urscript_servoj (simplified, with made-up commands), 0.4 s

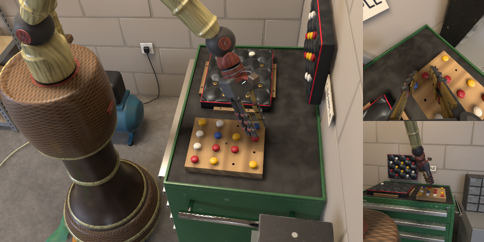R joints 8 33 16 88 -43 21 -113, 768 -177 58, 39 -30 -87, -62 -79 -1, 36. Torso joints 334. Camera 769 -910 899, -20 64 -74, 98 18 -11
servoj([0.1478, 0.5826, 0.2781, 1.5406, -0.7434, 0.3643, -1.9680])
rq_move(185)
set_torso([0.334])

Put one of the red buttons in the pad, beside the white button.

servoj([0.1519, 0.5862, 0.2782, 1.5355, -0.7505, 0.3710, -1.9636])
